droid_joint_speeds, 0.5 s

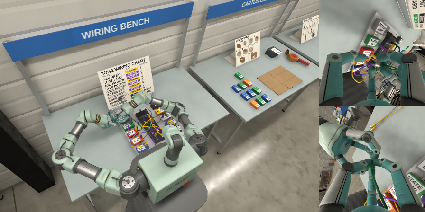R joints 66 23 -58 90 -104 73 -55, 542 66 177, 2 83 -55, 0 -55 -83, 9, tips 0 -11 146, 11 6 146, -12 7 146. L joints 88 41 -89 91 -83 71 -7, 542 91 150, 0 -64 -77, 87 -38 32, 30, tips 0 23 133, 20 -11 132, -20 -12 133. Torso joints 374. Base. Camera -242 334 1332, 49 -40 -77, -54 -84 9

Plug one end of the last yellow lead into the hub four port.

[0.13, 0.17, -0.02, 0.01, 0.01, 0.24, 0.47, 1.00, 0.000, 0.000, 0.000, 0.000, 0.000, 0.000, 0.000, 0.000, 0.000, 0.21, 0.12, -0.21, -0.25, -0.13, 0.40, 0.11, 0.55, 0.000, 0.038, 0.026, 0.032, -0.020, 0.025, -0.031, -0.017, 0.026, 0.000, 0.000, 0.000, 0.000]
